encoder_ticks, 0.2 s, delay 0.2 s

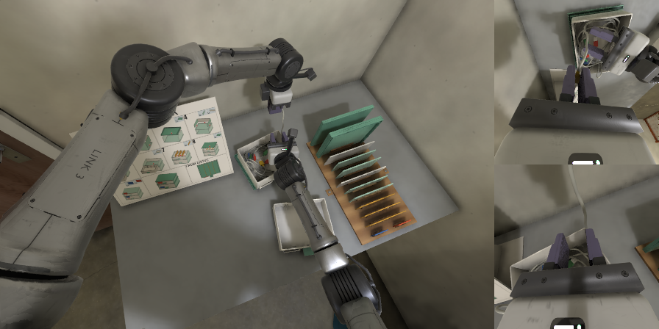R joints 27 1 -43 67 -22 -21 -136, 644 35 110, 87 38 -32, 40 -92 0, 31. L joints 90 6 -119 50 110 -69 -21, 668 69 241, 0 0 -100, -87 -48 1, 10. Torso joints 577. Base. Head 17 66. Camera 217 18 803, 39 12 -91, 30 -95 0
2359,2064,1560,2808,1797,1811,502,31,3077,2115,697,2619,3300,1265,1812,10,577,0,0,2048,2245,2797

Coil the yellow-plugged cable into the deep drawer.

2279,2165,1520,3096,1847,1644,473,85,3074,2113,690,2616,3302,1272,1811,0,577,0,0,2048,2245,2797
